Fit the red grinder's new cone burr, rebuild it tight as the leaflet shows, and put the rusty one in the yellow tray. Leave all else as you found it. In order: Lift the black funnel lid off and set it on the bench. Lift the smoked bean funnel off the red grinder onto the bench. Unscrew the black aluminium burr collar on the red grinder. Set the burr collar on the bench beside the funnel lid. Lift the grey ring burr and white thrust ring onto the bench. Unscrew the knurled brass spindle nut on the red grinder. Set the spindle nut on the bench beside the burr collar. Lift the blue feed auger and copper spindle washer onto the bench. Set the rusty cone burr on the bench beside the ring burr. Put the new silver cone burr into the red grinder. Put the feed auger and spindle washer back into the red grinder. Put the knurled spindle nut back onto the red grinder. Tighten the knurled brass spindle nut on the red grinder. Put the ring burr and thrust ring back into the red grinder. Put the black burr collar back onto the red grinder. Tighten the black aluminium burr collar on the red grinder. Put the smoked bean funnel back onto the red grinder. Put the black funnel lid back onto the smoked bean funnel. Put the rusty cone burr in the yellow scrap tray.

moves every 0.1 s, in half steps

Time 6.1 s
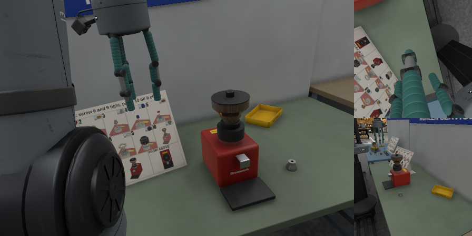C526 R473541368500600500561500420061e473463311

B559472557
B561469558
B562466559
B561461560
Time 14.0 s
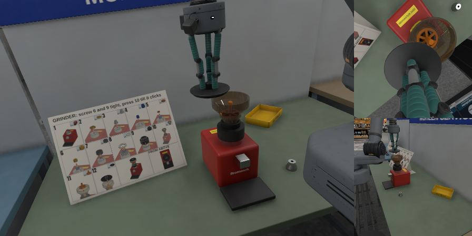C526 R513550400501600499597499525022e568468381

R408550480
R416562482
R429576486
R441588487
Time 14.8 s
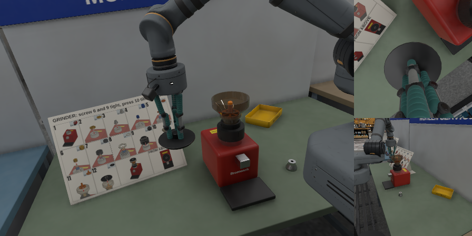C526 R488585394501600500597499525022e540487382

R498606499
R500606500499502502500
R502606501
R502606501
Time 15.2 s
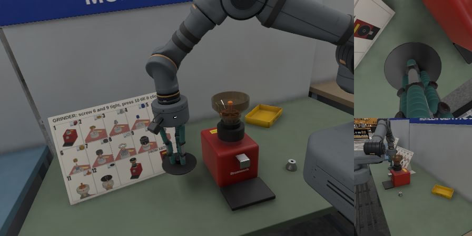C526 R488608394501600500597499524022e534500384

R502598501
R500584500
R500560500
R502538501
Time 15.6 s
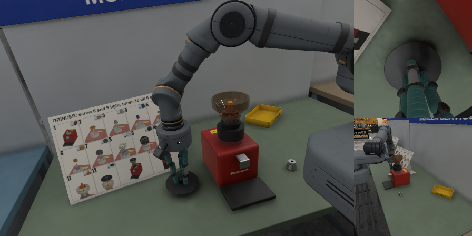C526 R488626394501600500597499524022e529512385

R502518501
hold
hold
R500500500500500500516
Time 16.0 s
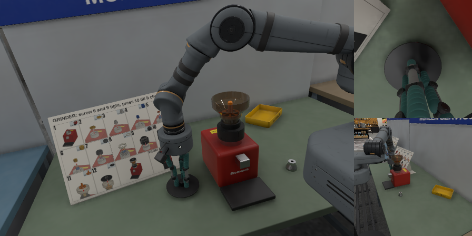C526 R488629394500600500597500524022e529513385

hold
hold
hold
hold
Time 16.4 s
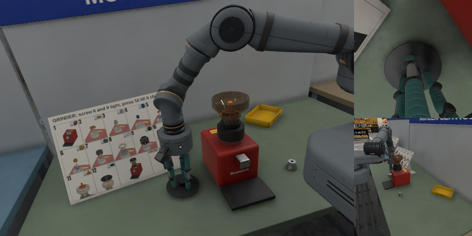C526 R488629394500600500597500524039e529513385

hold
R500496500
R500472500
R500444500500500500540
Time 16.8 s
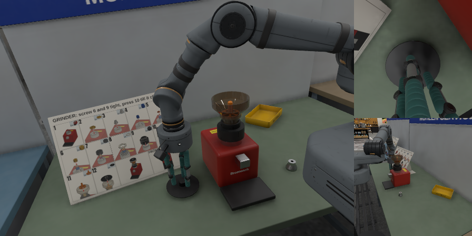C526 R488624394500600500597500524039e530511385

R500418500500500500540
R500400500500500500540e529438494
R500392500500500500540e533440493
R502390501501500498540e527436491
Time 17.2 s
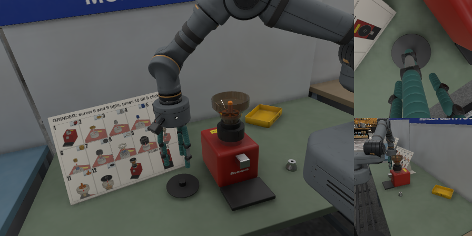C526 R488603394499600500597501524067e536498384

R502390501499500498540e523438494
R500390500499500498540e527446493
R506390502501500498540
R514392502501500498534
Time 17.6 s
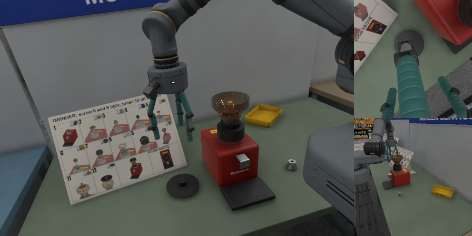C526 R489578395499600500597501524102e543485382

R526396505
R537402509
R556412514
R574430517
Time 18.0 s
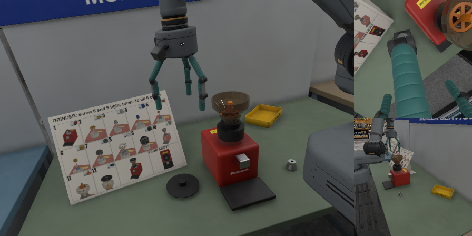C526 R499558397499600500597501524123e554475381

R591456522
R602482523
R605504524
R600518522
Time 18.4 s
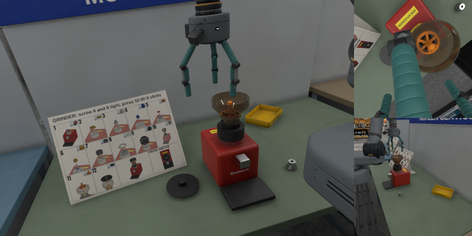C526 R520555402499600501597501524123e572467381

R580524517
R559522513
R531514507
hold
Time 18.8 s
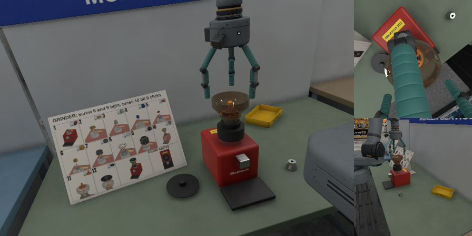C526 R531559405499600500597501524123e582466381

hold
hold
R501518502
R501536502
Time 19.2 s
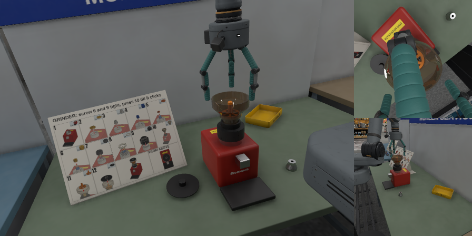C526 R531562405500600500597500524123e581466381

R500538500
R500526500
R500514500
hold
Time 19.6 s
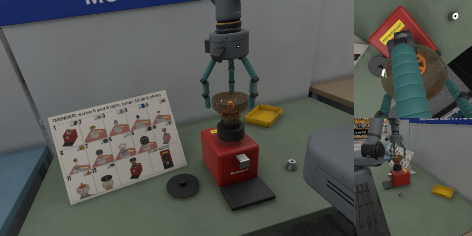C526 R531567405500600500597500524123e579467382

hold
R500500500500500500473
hold
hold
hold
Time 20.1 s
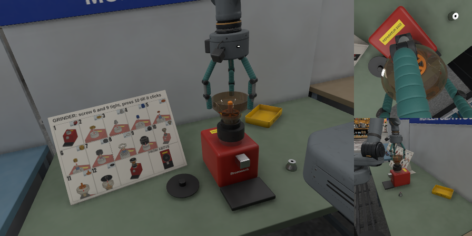C526 R531567405500600500597500524111e579467382

hold
hold
hold
hold
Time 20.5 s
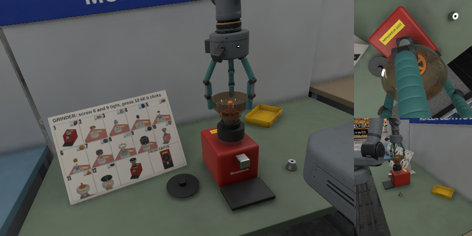C526 R531567405500600500597500524108e579467382

hold
hold
R500490500
R500476500
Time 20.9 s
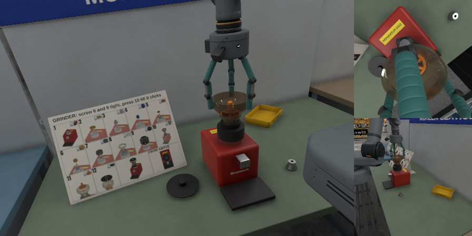C526 R531566405500600500597500524108e580467382

R500454500
R502442501
R514442508
R531450521
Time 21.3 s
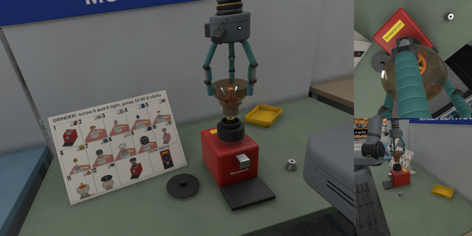C526 R532555406500600500597500524108e584465380

R556474537
R577498551
R588510556
R589512559
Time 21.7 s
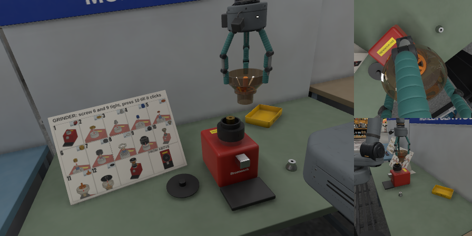C526 R544552414499600500597501524108e593463382

R589512559
R590512557
R589514559501500498500
R589514559
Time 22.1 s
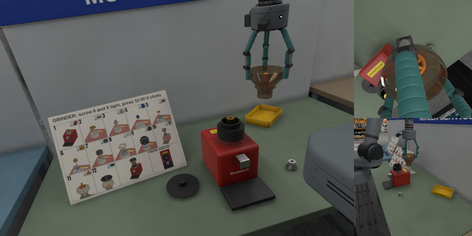C526 R566556429499600500597501524108e602464385

R591514560e536514525
R591516560
R588526556
R584536555
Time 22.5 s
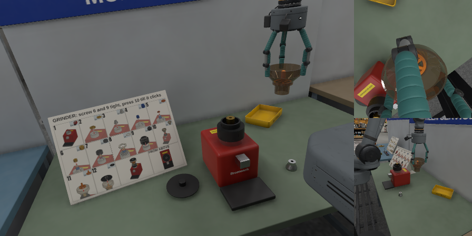C526 R586560442499600499597501524108e609467391

R576550553
R570564547
R559578540
R549588533
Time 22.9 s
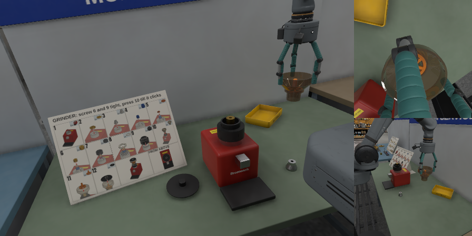C526 R601574453500600499597500524108e614473402

R531596521
R521602514
R510604507
R503604503e499558539
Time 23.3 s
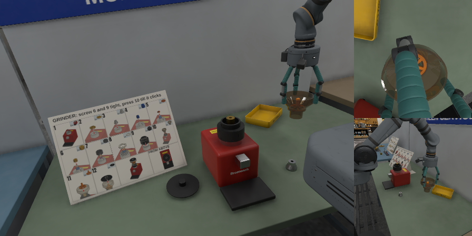C526 R607596456500600500597500524108e616484413

R498596501e496560534
R496582499
R496560499
R496536499
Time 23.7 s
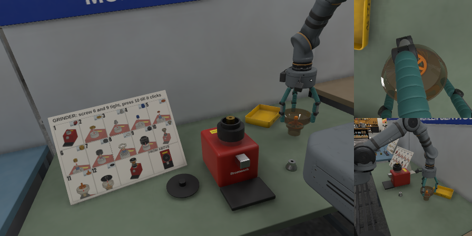C526 R607614457500600500597500524108e615495419

R498516499
R498504499
hold
hold
